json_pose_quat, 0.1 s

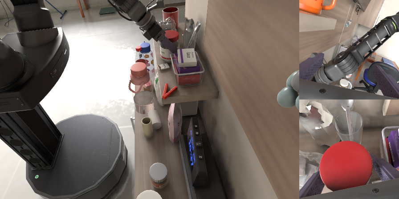R 620 56 355, 59 13 -80, 21 -98 0, 90. L 444 136 619, 22 -97 -12, -97 -23 11, 110. Camera 530 -673 766, -3 72 -70, 99 -5 -10
{"right": {"position": [0.620, 0.056, 0.355], "rotation": [0.034, -0.943, -0.101, -0.316], "gripper": 0.090}, "left": {"position": [0.444, 0.136, 0.619], "rotation": [0.440, 0.609, -0.436, 0.494], "gripper": 0.110}}

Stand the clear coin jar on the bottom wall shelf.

{"right": {"position": [0.618, 0.055, 0.356]}, "left": {"rotation": [0.440, 0.609, -0.437, 0.494]}}
